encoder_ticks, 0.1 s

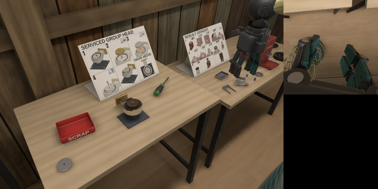R joints 147 52 39 122 -63 -74 55, 595 -277 277, 0 0 -100, -8 -100 0, 59. Torso joints 657. Camera 78 317 704, 74 -26 -62, -34 -94 -2
3725,2641,2493,3435,1334,1203,2676,59,657

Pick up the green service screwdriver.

3660,2573,2507,3381,1338,1253,2743,60,656
